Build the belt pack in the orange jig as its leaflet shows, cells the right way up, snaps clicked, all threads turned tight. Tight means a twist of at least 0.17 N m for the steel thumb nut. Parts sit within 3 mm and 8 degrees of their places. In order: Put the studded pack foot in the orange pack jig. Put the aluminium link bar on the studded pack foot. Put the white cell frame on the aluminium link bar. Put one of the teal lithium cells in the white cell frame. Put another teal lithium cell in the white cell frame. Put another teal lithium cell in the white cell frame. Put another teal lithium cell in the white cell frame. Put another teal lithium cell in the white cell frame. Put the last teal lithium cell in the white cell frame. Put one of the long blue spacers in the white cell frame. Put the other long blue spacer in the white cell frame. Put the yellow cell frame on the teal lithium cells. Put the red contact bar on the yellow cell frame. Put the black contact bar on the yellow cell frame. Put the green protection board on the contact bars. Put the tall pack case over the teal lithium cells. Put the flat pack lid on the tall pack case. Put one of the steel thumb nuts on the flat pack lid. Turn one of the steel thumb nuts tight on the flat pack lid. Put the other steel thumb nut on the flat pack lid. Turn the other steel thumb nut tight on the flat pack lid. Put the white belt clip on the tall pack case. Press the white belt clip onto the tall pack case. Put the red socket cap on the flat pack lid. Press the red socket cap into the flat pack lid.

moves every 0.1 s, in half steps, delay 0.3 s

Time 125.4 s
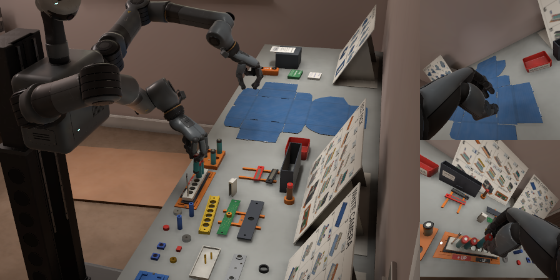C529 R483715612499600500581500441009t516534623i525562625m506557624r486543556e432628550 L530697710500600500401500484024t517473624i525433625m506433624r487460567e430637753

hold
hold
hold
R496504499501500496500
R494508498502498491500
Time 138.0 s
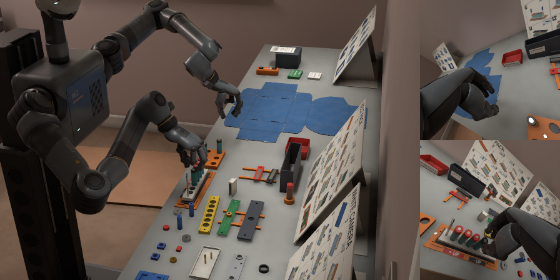C529 R480718607505600500590496457024t517527623i525568625m506567624r487540562e419694537 L510709677501600500407501462027t517475624i525432625m506431624r487460567e450639744

R485480405500494503500 L488526480500496500500
R481478394500494503500 L495518493
R481478391499492502500 L498506499
R482478390499492502500
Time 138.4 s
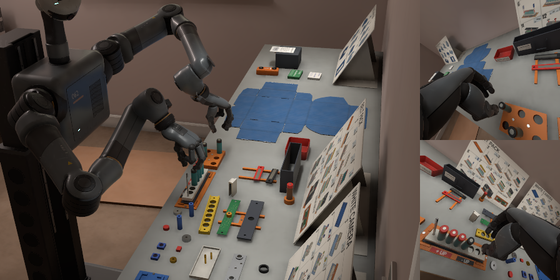C529 R479712597504600500591496458024t517527623i525567625m506567624r487540566e413692530 L502716662500600500412501453027t517475624i525432625m506431624r487460567e462640734

R482476390499494502500
R481476391499494502500
R482476390499492502500
R482478390499492502500
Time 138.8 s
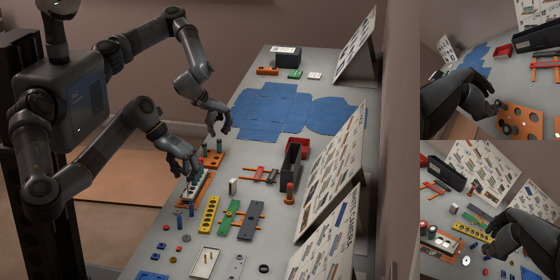C529 R475707574503600500593498463024t517527623i525567625m506567624r487540567e391686517 L501718662500600501413501451027t517475624i525432625m506431624r487460567e463641732

R482476390499494502500e419460495
R482476392499494502500e433476502
R484478396499494502500
R487482412500496500500
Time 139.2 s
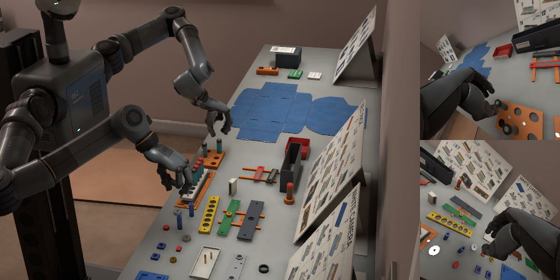C529 R471702550501600500595499469024t517527623i525567625m506567624r487540567e370676512 L501718662500600500413501452027t517475624i525432625m506431624r487460567e463641732

R489488431500496500500
R493502458499498502500
R497514479
R499514492
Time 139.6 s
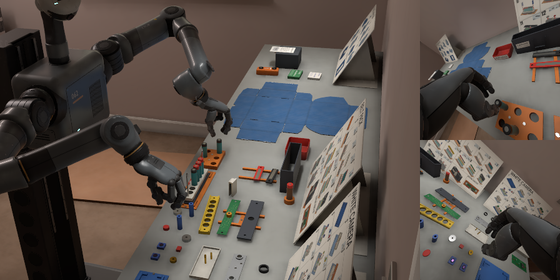C529 R467698529501600501596500473024t517527623i525567625m506567624r487540567e358673513 L501718662500600500413501452027t517475624i525432625m506431624r487460567e463641732

hold
hold
hold
hold
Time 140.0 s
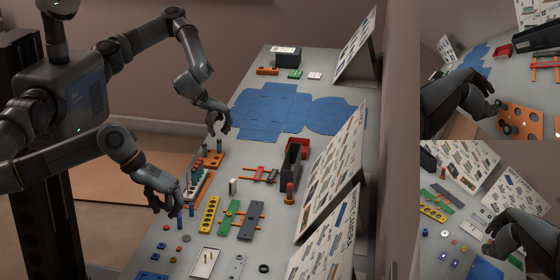C529 R466700522500600500597500474024t517527623i525567625m506567624r487540567e356674514 L501718662500600501413501451027t517475624i525432625m506431624r487460567e463641732

L500520500
L500540500
L500544500
L500536500
L500522500
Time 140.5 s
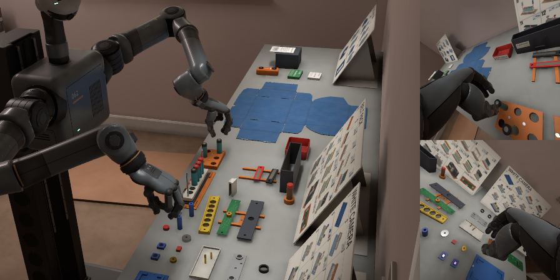C529 R466700522500600500597500474024t517527623i525567625m506567624r487540567e356674514 L501719662501600501413501452027t517475624i525432625m506431624r487460567e464642732

L500508500500502500500
hold
Lt500497500i500504500m500502500
Lt500494500i499506500m500505500
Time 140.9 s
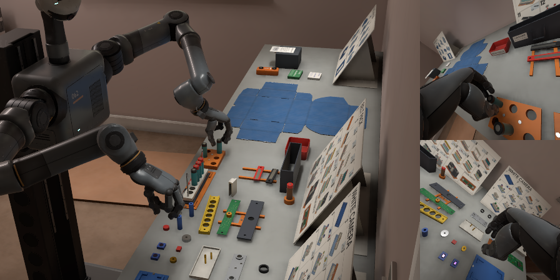C529 R466700522500600500597500474024t517527623i525567625m506567624r487540567e356674514 L501727662500600501413501452027t517475624i525432625m506431624r487460567e466645730

hold
Lt500495500i499506500m500505500
Lt500496500i499506500m500505500
Lt500496500i499506500m500505500
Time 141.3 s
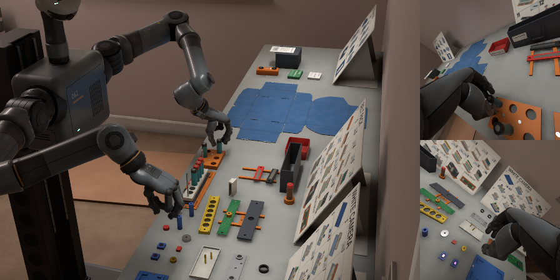C529 R466700522500600500597500474024t517527623i525567625m506567624r487540567e356674514 L501727662500600501412501452022t517473624i525435625m506433624r487460567e466645731

Lt500501500i500501499m500505500
Lm500505500
Lt501497499i500502499m500500499
Lt501490498i499506499m500501499r500500499
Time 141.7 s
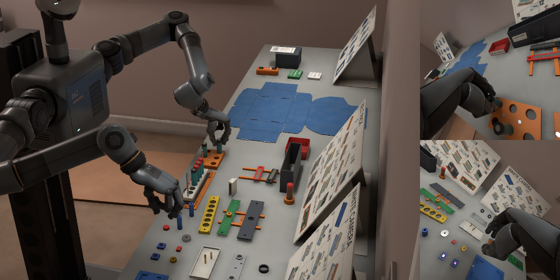C529 R466700522500600500597500474024t517527623i525567625m506567624r487540567e356674514 L501727662500600501412501452013t516469624i525440626m506440625r487460567e466645731

Lt501485496i499509498m500503498r500500497
Lm500505498
L500496500r500500497
L500482500r500500497
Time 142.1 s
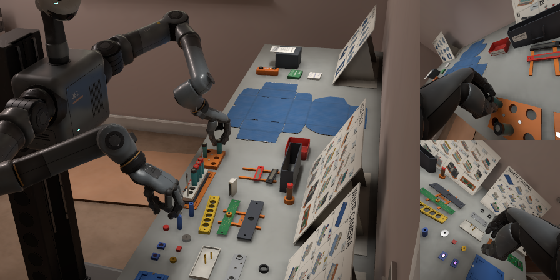C529 R466700522500600500597500474024t517527623i525567625m506567624r487540567e356674514 L501727662500600501412501452012t517469624i525440625m506441624r487460566e466645731

L500464500t502487496i499509497r500500497
L500446500m500505498r500500497
L500430500t503486496r500500497
L500418497t503484495i499510496m500506497
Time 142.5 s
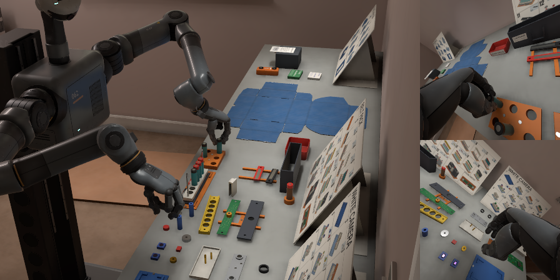C529 R466700522500600500597500474024t517527623i525567625m506567624r487540567e356674514 L501727662500600501412500452010t516468624i525441625m506442624r487460563e465644731

L498416493500502500500t503483495i499511496m500507497r500499498
L494426482502506501500r500499498
L489444470502512501500
L482462452499518502500r500499499
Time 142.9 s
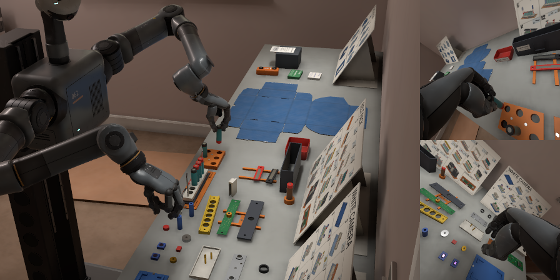C529 R466700522500600500597500474024t517527623i525567625m506567624r487540567e356674514 L501712661501600500412501452010t516468624i525441625m506442624r487460559e462640733

R500500500 L478478438499522502500e521486468
L472490420500528500500
L468496407500534500500
L465500401500538500500
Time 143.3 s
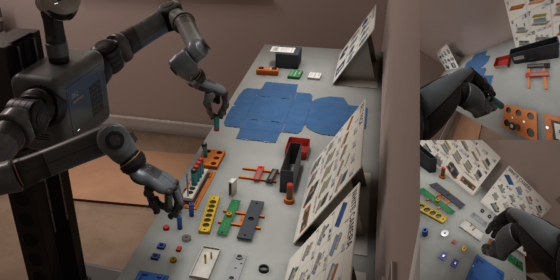C529 R466700522500600500597500474024t517527623i525567625m506567624r487540567e356674514 L499699655500600501409500460010t516468624i525441625m506442624r487459557e462636732

L465500401500538500500
L465500401498536499500
L465500401497536500500
L464500406499536502500e520496431
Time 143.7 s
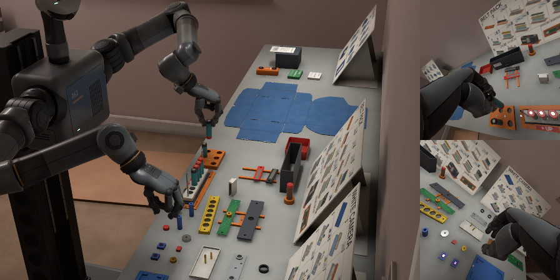C529 R466700522500600500597500474024t517527623i525567625m506567624r487540567e356674514 L493698636500600501402500483010t516468624i525441625m506442624r487458557e470635720

L467500411500534500500
L474506427498528499500
L479516447497520500500
L487530466497514500500
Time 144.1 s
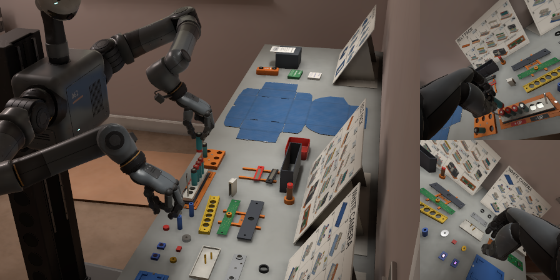C529 R466700522500600500597500474024t517527623i525567625m506567624r487540567e356674514 L486698618500600501400500506010t516468624i525441625m506442624r487458557e476635704

L492544481500508500500
L496564492500504500500
L498576499
L499566502
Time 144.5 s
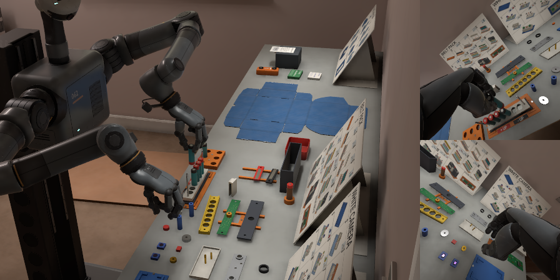C529 R466700522500600500597500474024t517527623i525567625m506567624r487540567e356674514 L480701603500600500403500526010t516468624i525441625m506442624r487458557e478637694

L499546502
L499524502
hold
L500500500
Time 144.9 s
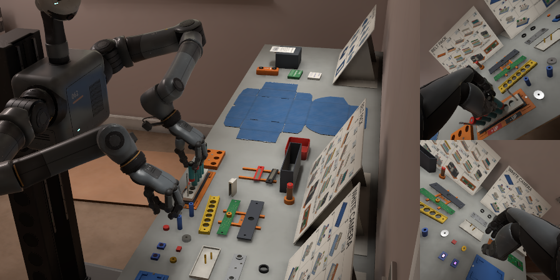C529 R466700522500600500597500474024t517527623i525567625m506567624r487540567e356674514 L480715602500600501404500527010t516468624i525441625m506442624r487458557e480643691

hold
hold
L500506500496500499500
L499514502494500498500
L499516502
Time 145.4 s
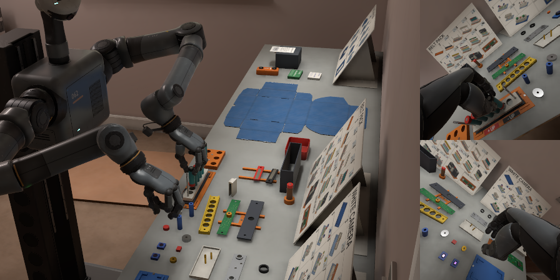C529 R466700522500600500597500474024t517527623i525567625m506567624r487540567e356674514 L480719602500600500404500527010t516468624i525441625m506442624r487458557e480644691

L500514500
L500514500
L500514500
hold
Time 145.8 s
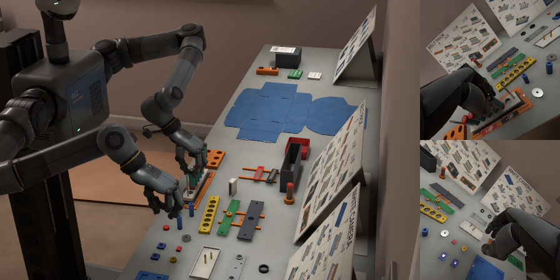C529 R466700522500600500597500474024t517527623i525567625m506567624r487540567e356674514 L480721602501600498404502527010t516468624i525441625m506442624r487458557e480646691

L499502502
hold
hold
hold
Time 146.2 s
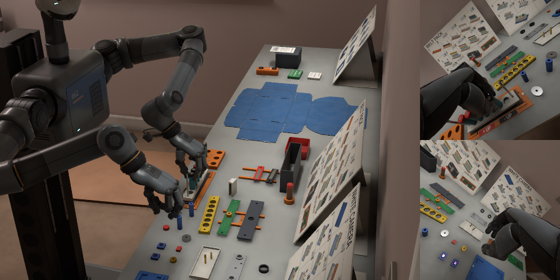C529 R466700522500600500597500474024t517527623i525567625m506567624r487540567e356674514 L480724602501600498404502527010t516468624i525441625m506442624r487458557e481647690

Lt502491498i500505499m500503499
L500498500t500501500i500501500m500501500
Li500499500m500499500
Lt500501500i500499500m500498500
Lt500501500i500498500m500497500
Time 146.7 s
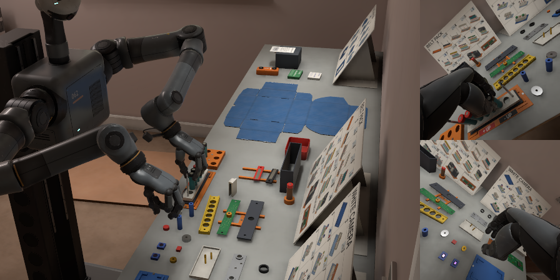C529 R466700522500600500597500474024t517527623i525567625m506567624r487540567e356674514 L479724602501600498404502527010t516468624i525441625m506442624r487458557e481647691

L500496500t500502500i500497500m500497500
L500478500t500506499i501493499m500493499r500501504
L500458500t501501500i500498499m500498500r500501505
L500440500t501504500i501495500m500494501r500501505
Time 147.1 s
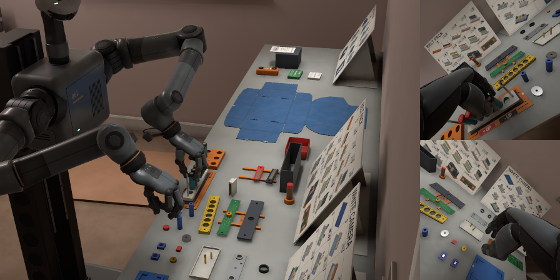C529 R466700522500600500597500474024t517527623i525567625m506567624r487540567e356674514 L480723602501600498404502527014t516470624i525439625m506440625r487458557e481647691

L500434503500498500500t501501500i500497500m500496501r500501506
L501448514500494500500
L504466527500490500500
L509486546502482501500r500500502
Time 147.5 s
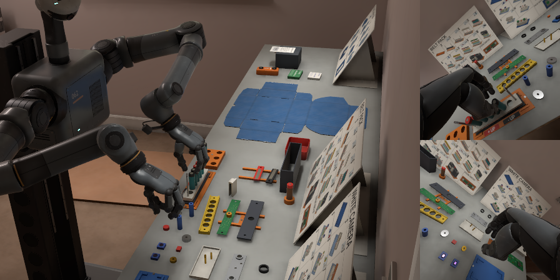C529 R466700522500600500597500474024t517527623i525567625m506567624r487540567e356674514 L480715602501600498404502527022t517474624i525434625m506435625r487459561e480643692

L511496566502472501500r500500501
L514500584502466501500
L515502592502462501500
L515502595502460501500
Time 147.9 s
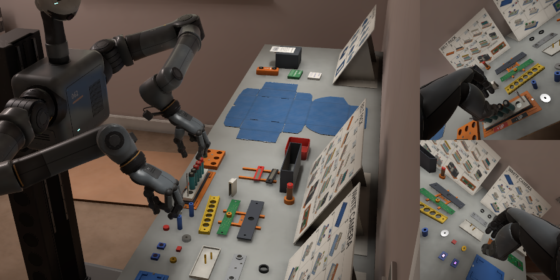C529 R466700522500600500597500474024t517527623i525567625m506567624r487540567e356674514 L481707607501600498402502520027t517475624i525432625m506431625r487460566e478639697

L515502595502460501500
L515502595502460501500
L516504594502460501500
L514506587503464500500
